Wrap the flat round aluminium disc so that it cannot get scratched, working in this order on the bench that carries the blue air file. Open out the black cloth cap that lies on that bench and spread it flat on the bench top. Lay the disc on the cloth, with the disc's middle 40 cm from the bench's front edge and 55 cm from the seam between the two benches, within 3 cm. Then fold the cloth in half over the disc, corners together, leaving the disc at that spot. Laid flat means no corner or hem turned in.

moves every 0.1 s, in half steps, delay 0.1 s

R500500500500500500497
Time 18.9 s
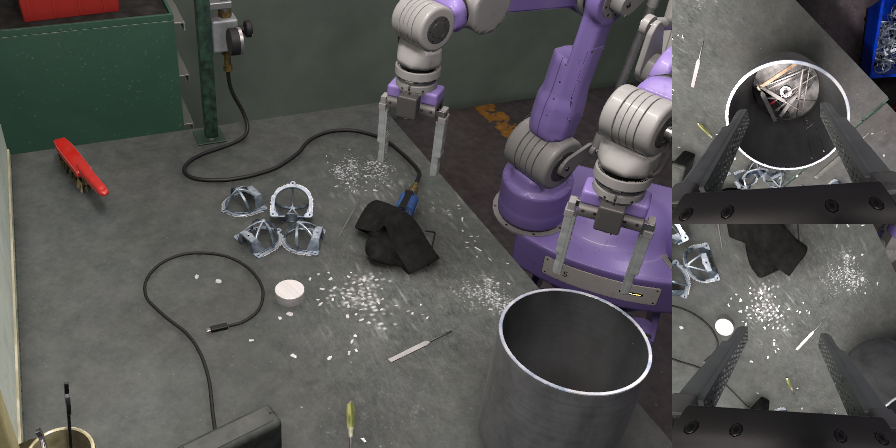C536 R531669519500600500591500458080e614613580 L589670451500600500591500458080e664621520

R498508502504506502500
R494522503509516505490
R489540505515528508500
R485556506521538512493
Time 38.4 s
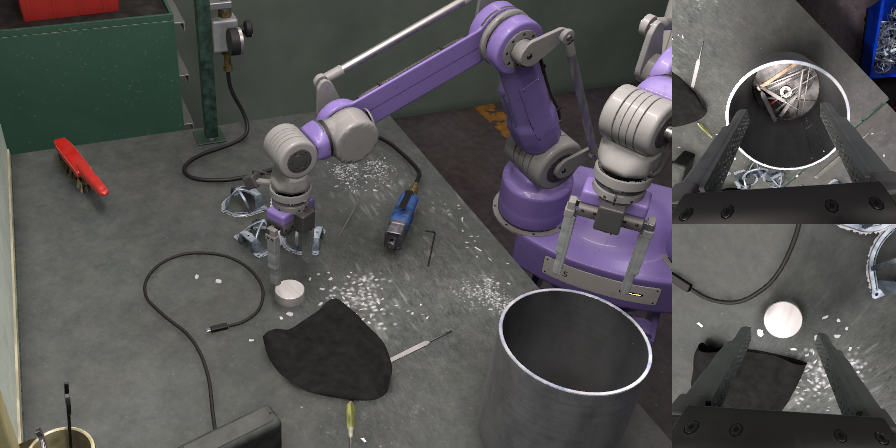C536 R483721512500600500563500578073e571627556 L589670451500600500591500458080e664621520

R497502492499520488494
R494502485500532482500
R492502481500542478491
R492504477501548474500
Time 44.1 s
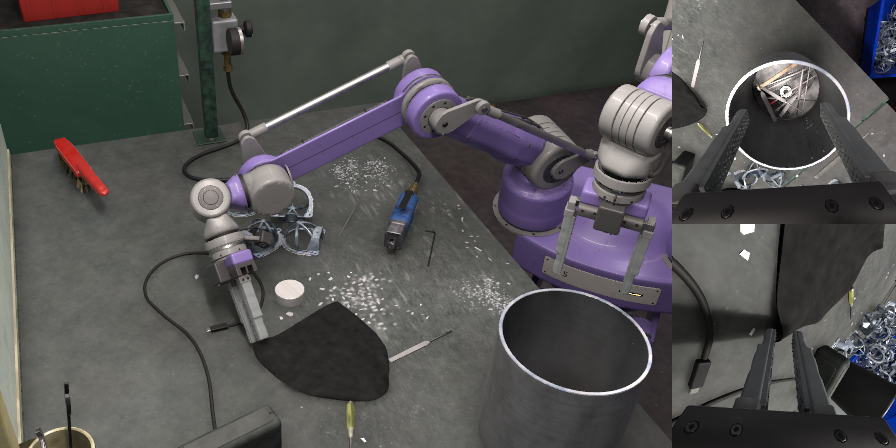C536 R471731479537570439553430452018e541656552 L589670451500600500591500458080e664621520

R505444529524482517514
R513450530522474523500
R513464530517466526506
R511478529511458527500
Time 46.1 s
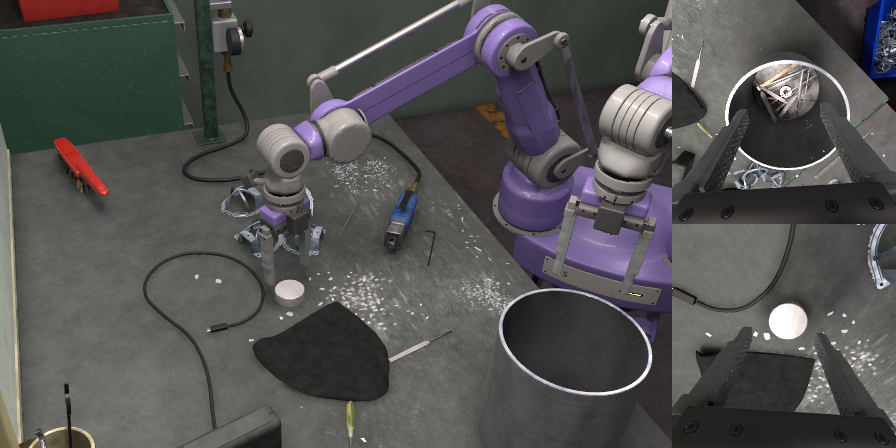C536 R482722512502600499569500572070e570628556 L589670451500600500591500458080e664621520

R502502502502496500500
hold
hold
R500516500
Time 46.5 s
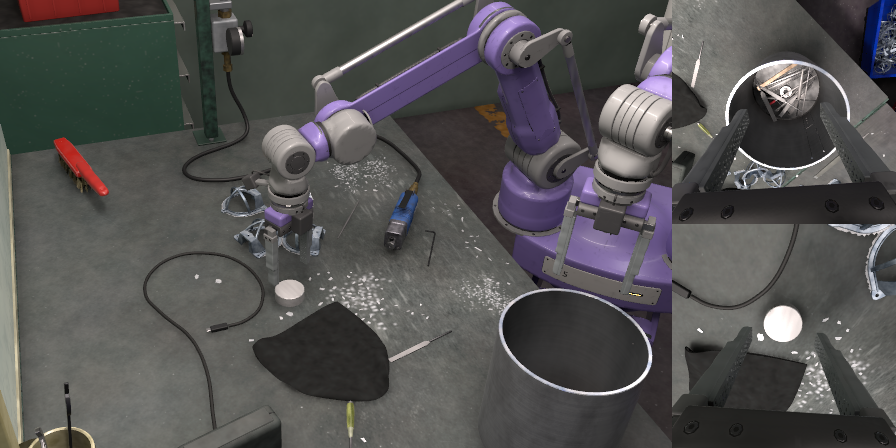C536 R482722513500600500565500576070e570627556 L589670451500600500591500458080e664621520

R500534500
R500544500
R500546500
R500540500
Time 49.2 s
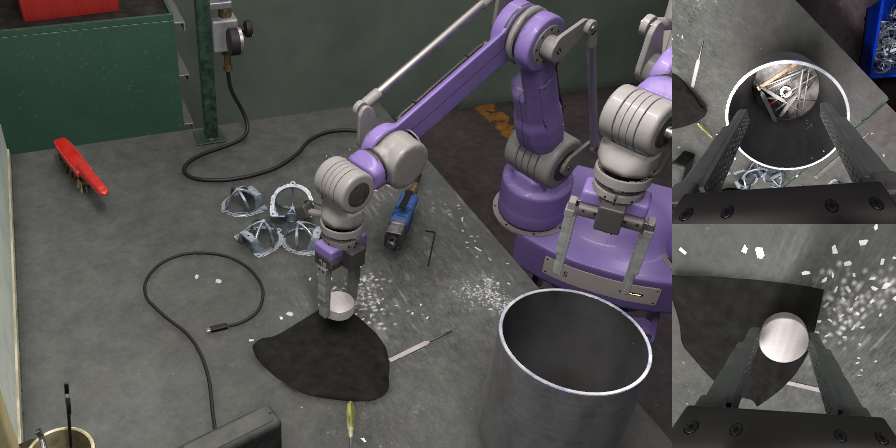C536 R506726490500600500573500568053e579624552 L589670451500600500591500458080e664621520

R509542489
R500534498
R500526500500500500513
R500514502
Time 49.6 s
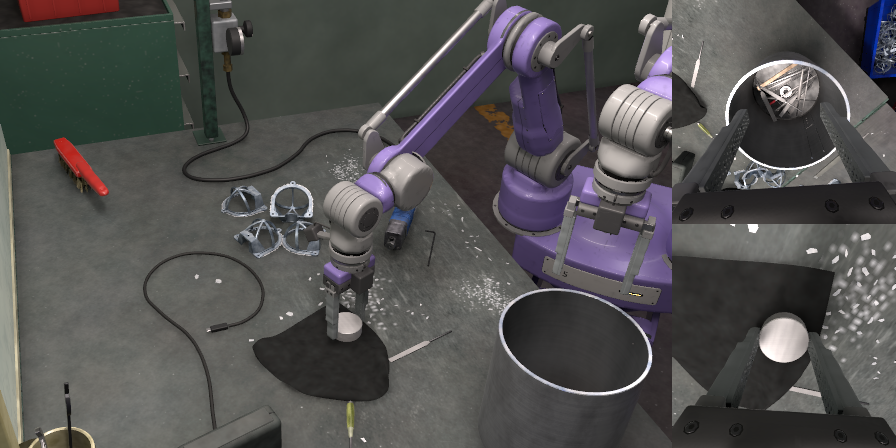C536 R508734489500600500574500568053e578626550 L589670451500600500591500458080e664621520

hold
hold
hold
hold
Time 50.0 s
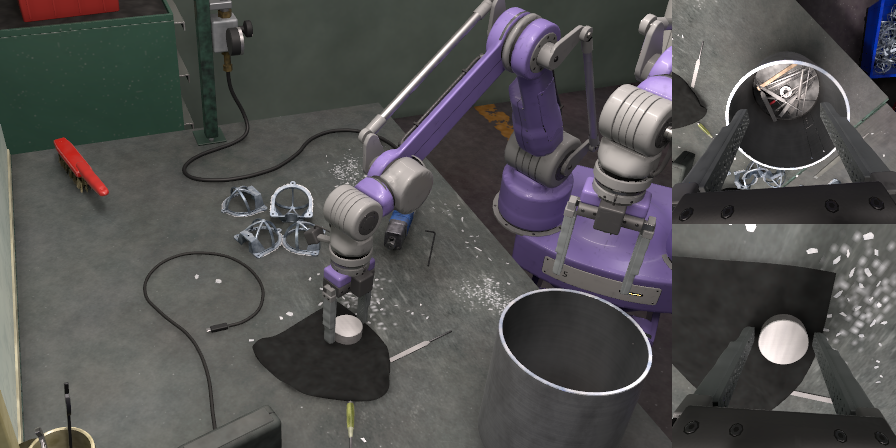C536 R508734489500600500574500568066e577626550 L589670451500600500591500458080e664621520

hold
hold
R500478500
R496458496500500500494
R474458477
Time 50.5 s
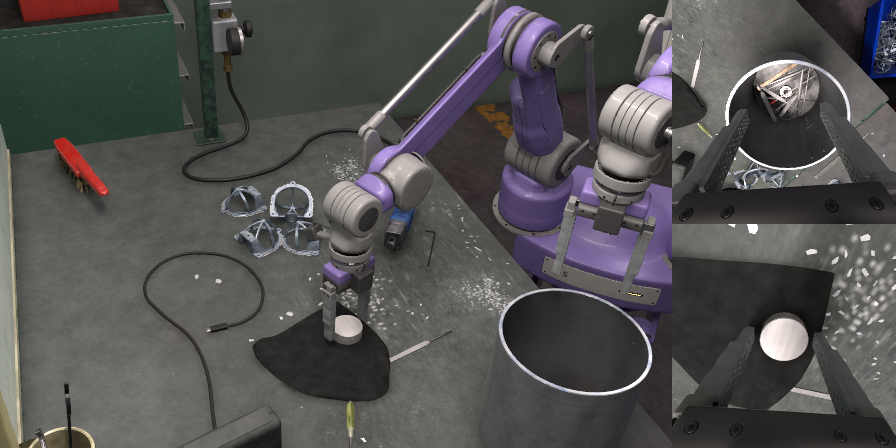C536 R507730489500600500574500568066e579625551 L589670451500600500591500458080e664621520

R449470456500500500485
R430486440
R423500433500500500493
R425506433
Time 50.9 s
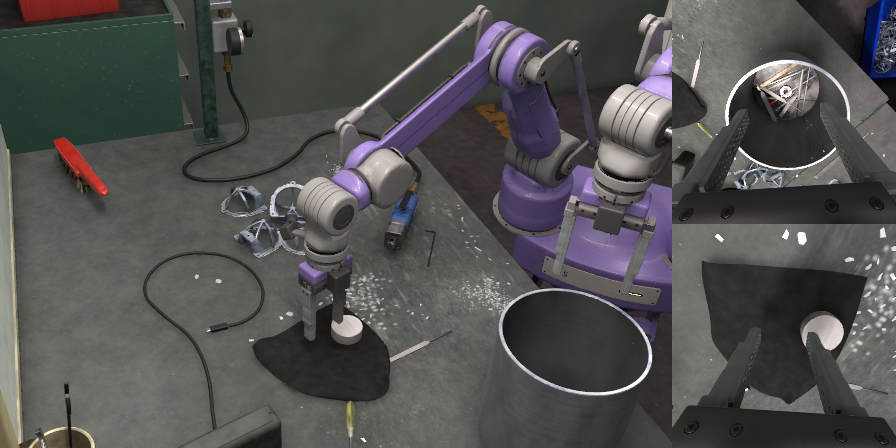C536 R494726477500600500574500568044e569635543 L589670451500600500591500458080e664621520

R430506438498500500496
R445504450
R462504466
R482502484500500502500
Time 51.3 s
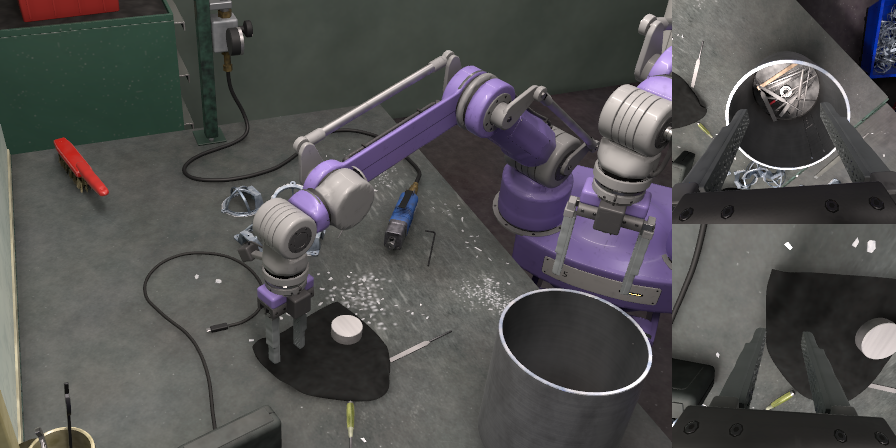C536 R482727466501600500574499568040e558649535 L589670451500600500591500458080e664621520

hold
R500500500
hold
R500502500
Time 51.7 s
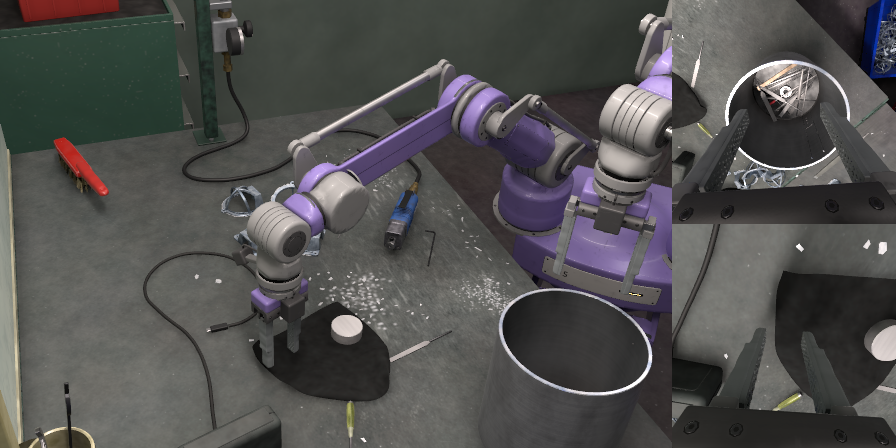C536 R481727466500600500574500568040e558650535 L589670451500600500591500458080e664621520

R502512502502500496500
R504522502507500493500
R502530502507500491500
R502532500507500493500
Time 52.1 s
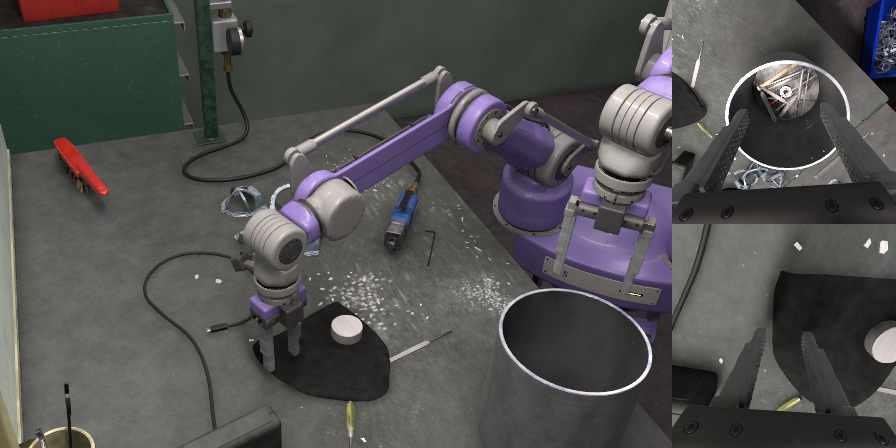C536 R482730466503600503573495568040e556653534 L589670451500600500591500458080e664621520

R502530502
R502524500
R500514500
hold
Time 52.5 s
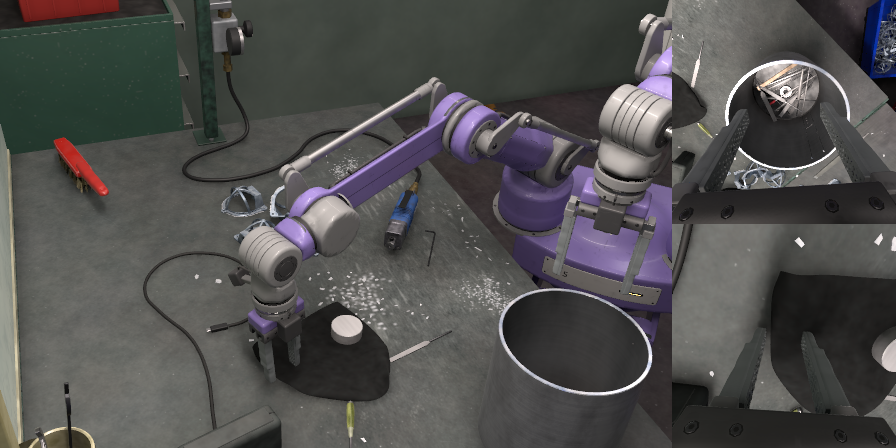C536 R482736466506600505573492568040e554657532 L589670451500600500591500458080e664621520

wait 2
R500502500
R500506500
R500506502500500500494
R504506502
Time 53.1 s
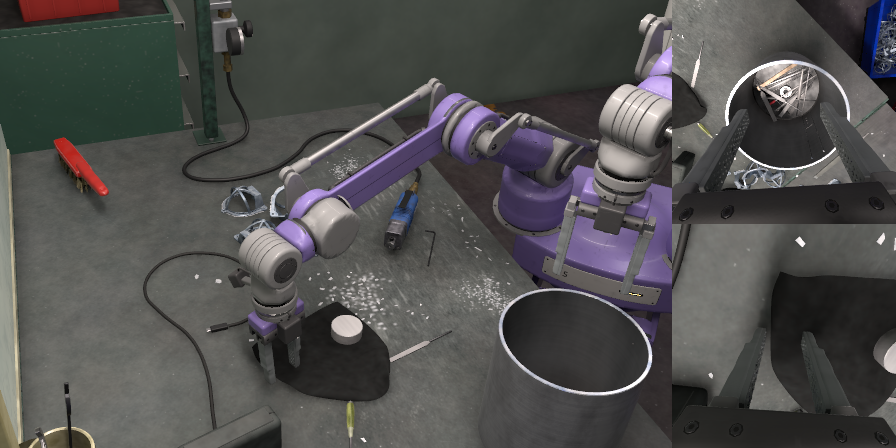C536 R482736466506600505573492568040e554657532 L589670451500600500591500458080e664621520

R506504505500500500489
R506504505
R504504504498500502496
R504504502495500506500
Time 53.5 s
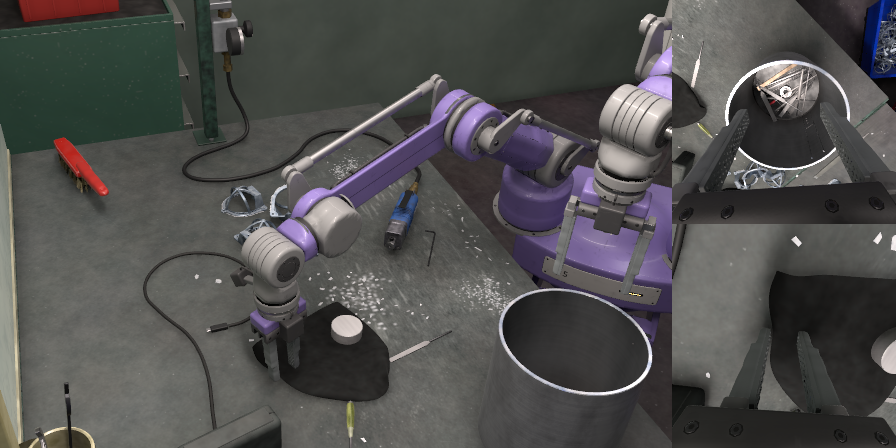C536 R483736467505600505573493568030e555656532 L589670451500600500591500458080e664621520

R502504502489500511496
R502502502482500518500
R504502504479500522493
R506502505479500524500
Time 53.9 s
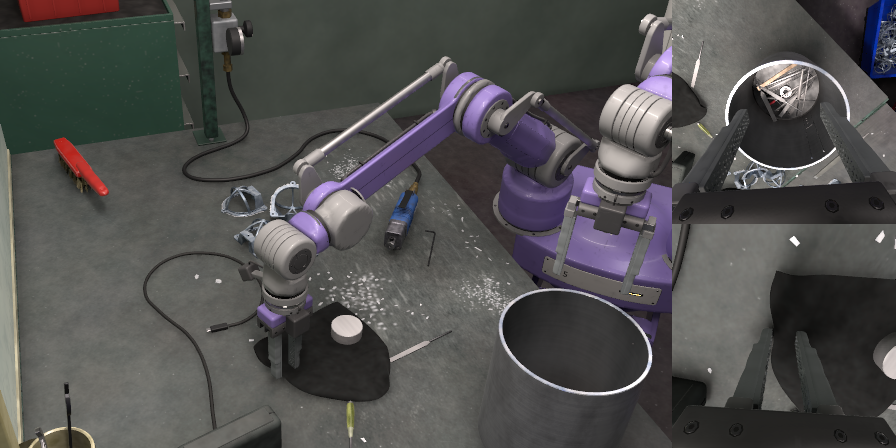C536 R483736467495600495573507568021e562644538 L589670451500600500591500458080e664621520

R506504505477500524491
R505506507477500524500
R507506507479500522493
R509506507482500520500
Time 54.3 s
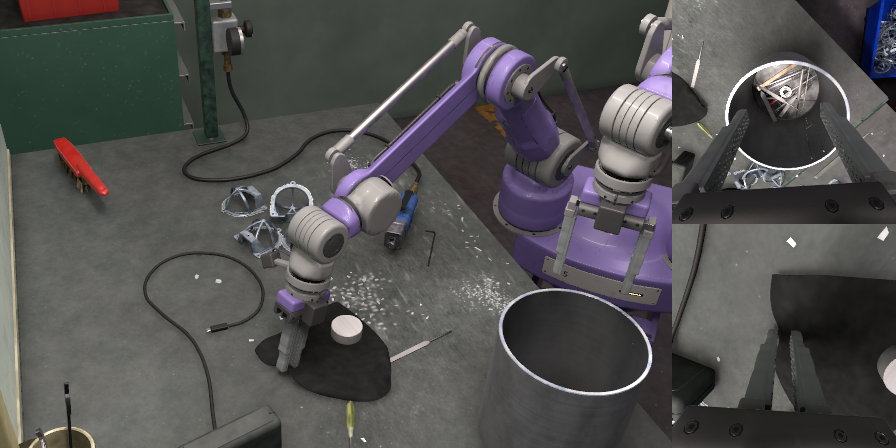C536 R484735468477595479570531564010e570633544 L589670451500600500591500458080e664621520

R509508505486500517500
R508506503493500507500
R506506501
R504506500
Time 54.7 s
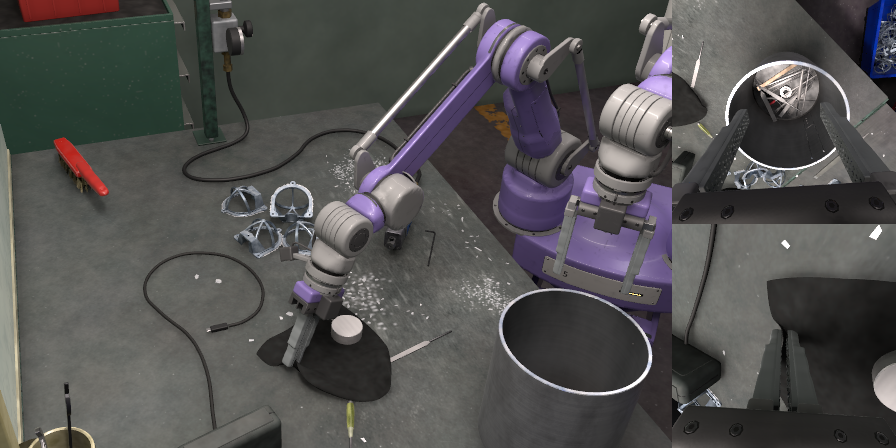C536 R485735469468590472567543561005e573630547 L589670451500600500591500458080e664621520

hold
hold
R502506498500500498495
hold
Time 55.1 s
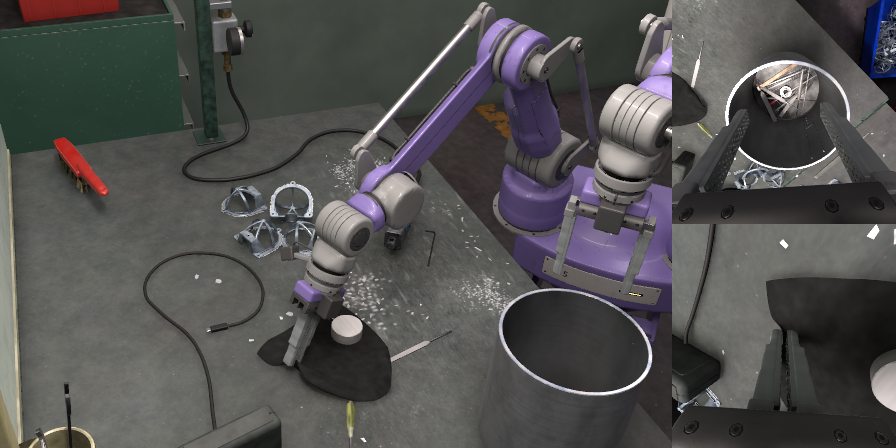C536 R485735470468590472567543561005e573630547 L589670451500600500591500458080e664621520

hold
hold
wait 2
R509488505498498502500
R519468514496498504500
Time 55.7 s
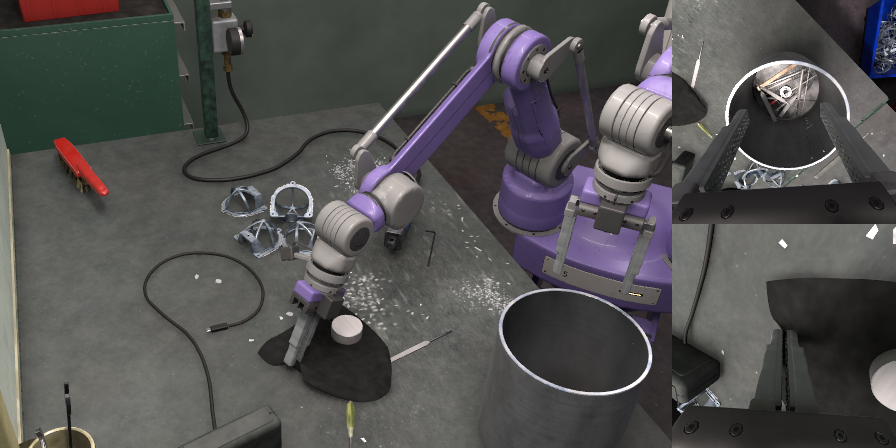C536 R485735470469591472567542561003e573630547 L589670451500600500591500458080e664621520

R528456523494500503500
R535454532496500504500
R542462539495500506500
R546470541495500506500
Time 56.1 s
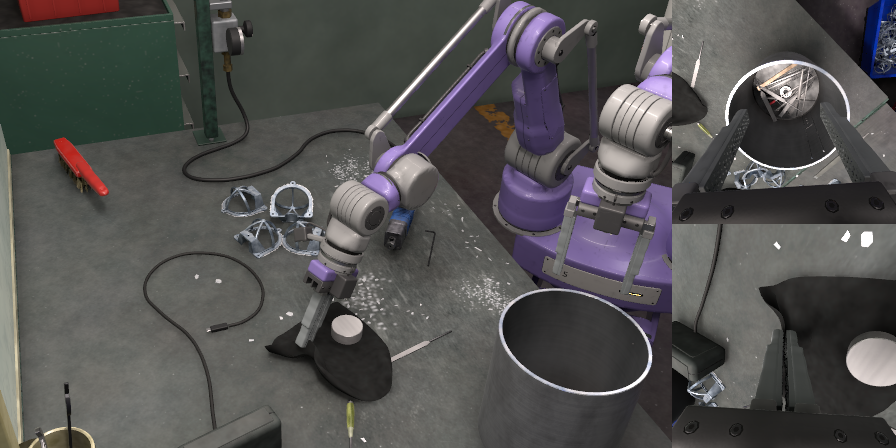C536 R491726474466589468565546560002e581624553 L589670451500600500591500458080e664621520

R547482544495500506500
R549492546496500504500
R549502546496500504500
R547512544495500506500
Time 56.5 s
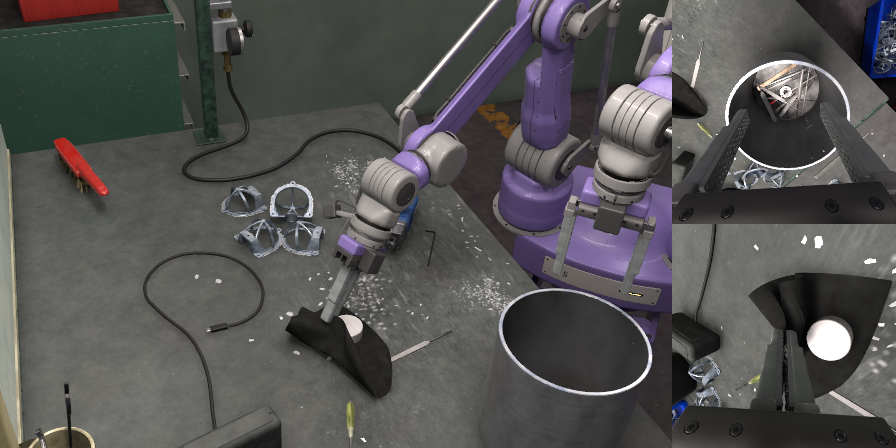C536 R501722484463586465563551558002e592617563 L589670451500600500591500458080e664621520

R546526539495500506500
R540534537495500506510
R527532527498500504505
R518524516500500500514
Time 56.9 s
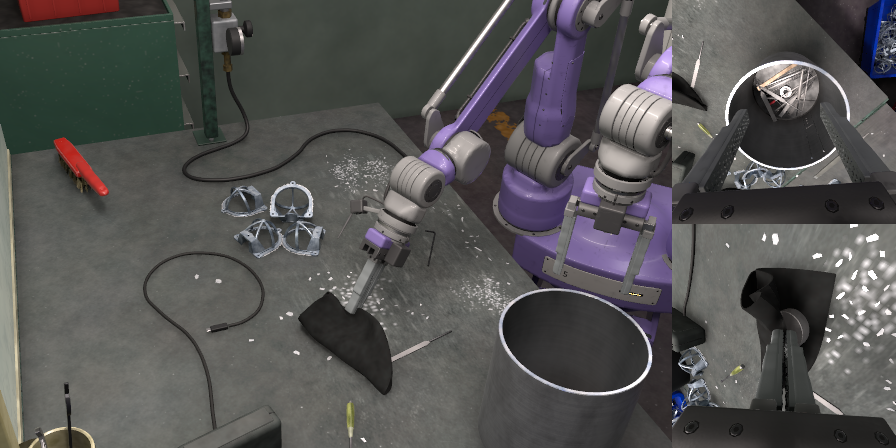C536 R512728494459583462561556556012e599615569 L589670451500600500591500458080e664621520

R513516511505500492500
R513510511511500489500
R518508518516500484500
R528508523518500480500
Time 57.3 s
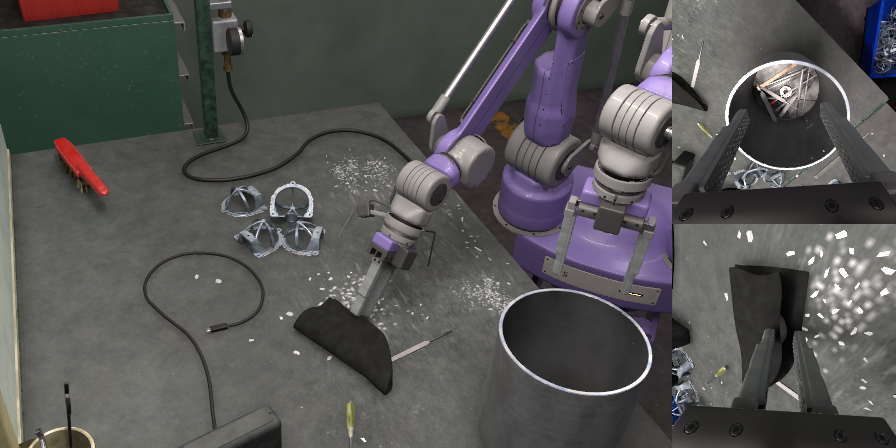C536 R515731496463586466564550559020e598615569 L589670451500600500591500458080e664621520

R531508530521500476500
R533508530521500476500
R525506525516500482500
R518504516511500487500
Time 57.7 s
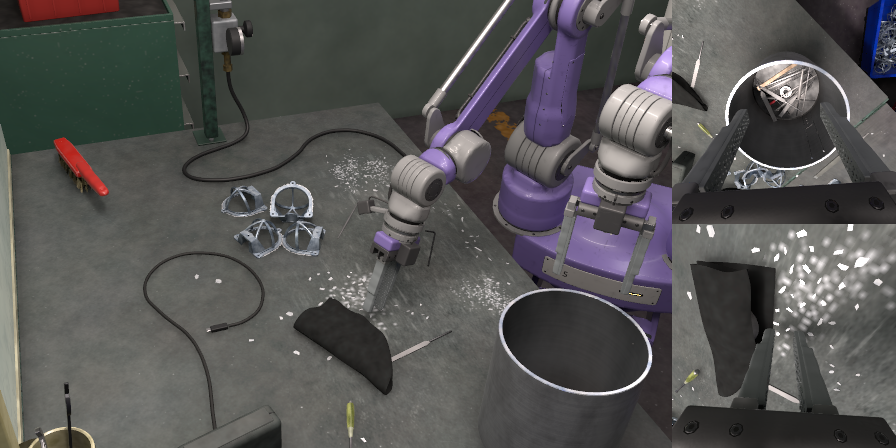C536 R521732502478595479570530564020e598615569 L589670451500600500591500458080e664621520

R509502509507500493500
hold
R500500500
hold
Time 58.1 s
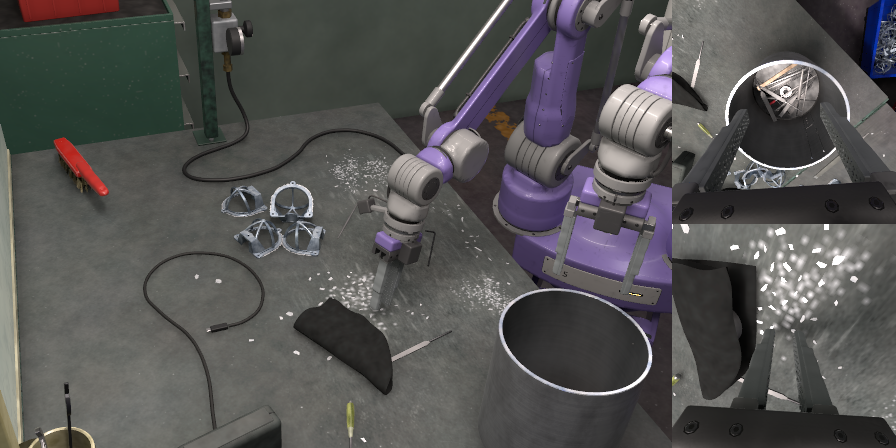C536 R523733504482597483571524566020e598615568 L589670451500600500591500458080e664621520

R500498500500500500508
R502482500504500496500
R506460503507500491524
R509434507511500487500
R513414511514500485519
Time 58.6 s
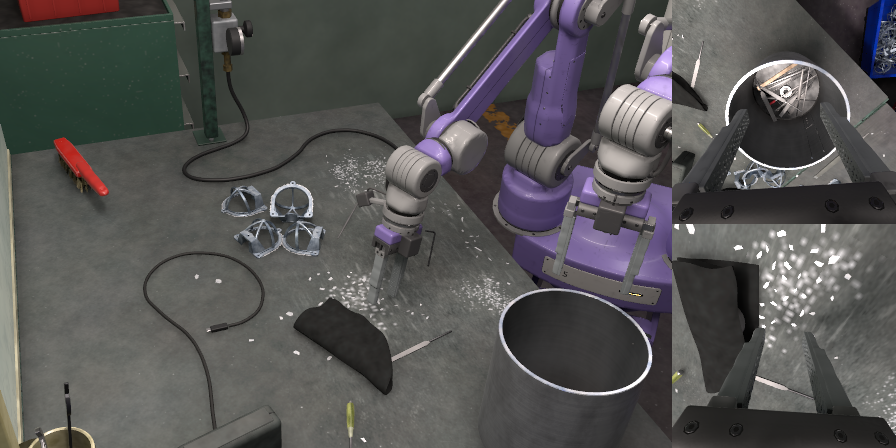C536 R524727504487598487572519566044e599615570 L589670451500600500591500458080e664621520

R522404521514500485500
R531406528511500487515
R540414537509500489500
R544426539507500493507
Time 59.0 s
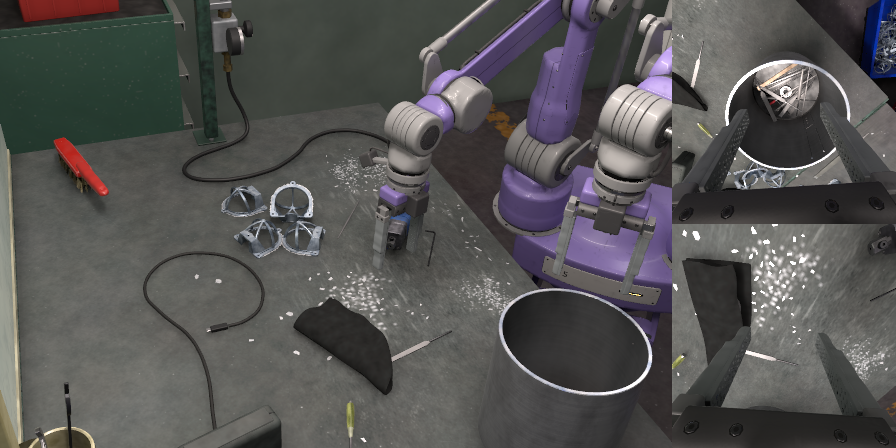C536 R530704510498600497574504567073e608613577 L589670451500600500591500458080e664621520

R537444532505498494500
R524462523
R511482511502500498500
hold
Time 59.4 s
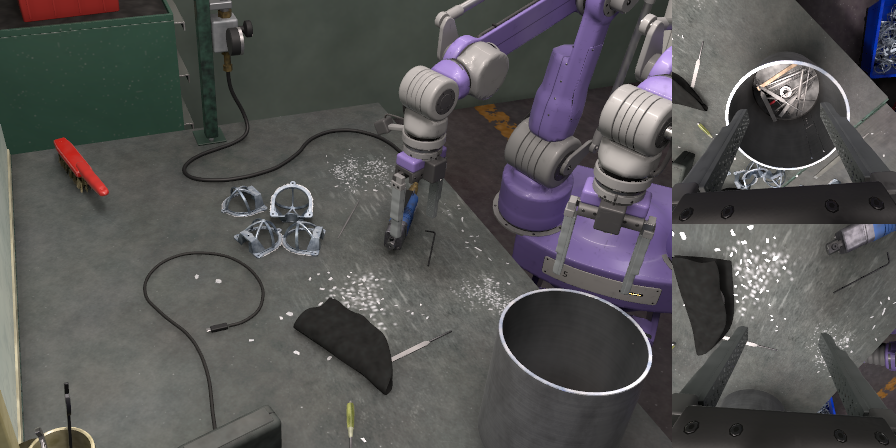C536 R536696516500600499573501568080e614613582 L589670451500600500591500458080e664621520

hold
R500500500
hold
R493508493500500500491
R480520480
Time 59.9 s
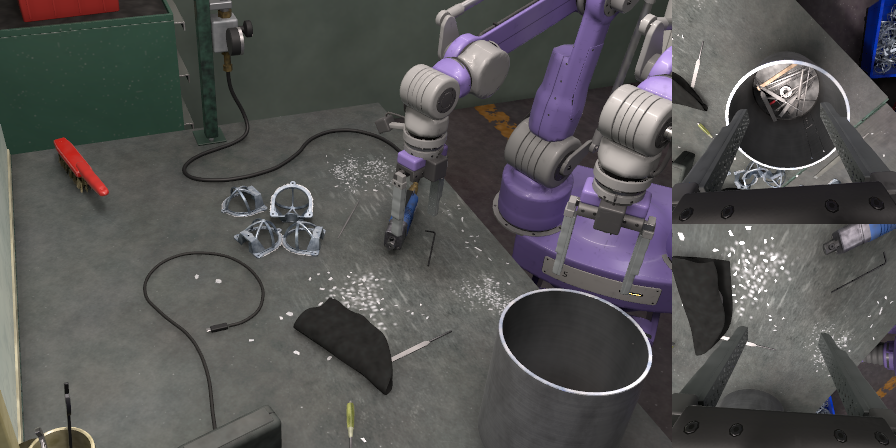C536 R536696516500600500573500568080e613613582 L589670451500600500591500458080e664621520

R464534464500500500473
R449544450
R440550441500500500476
R436552439
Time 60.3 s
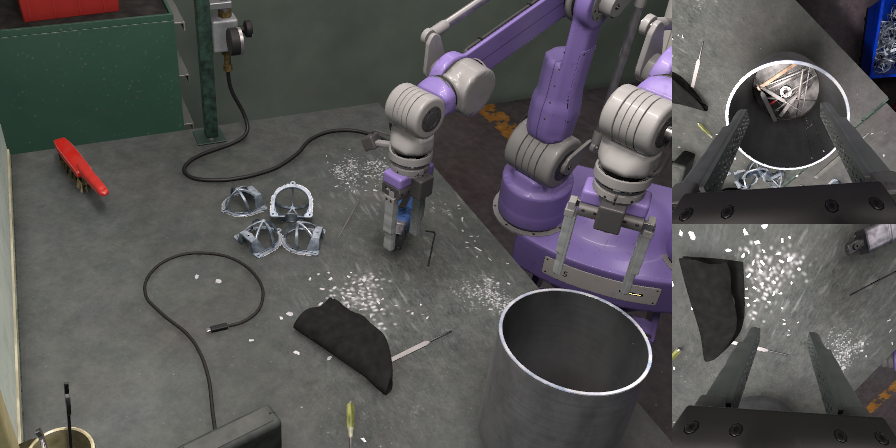C536 R529702509500600500573500568053e605614575 L589670451500600500591500458080e664621520

R436554439500500500475
R436554439
R440552443500500500481
R449548452
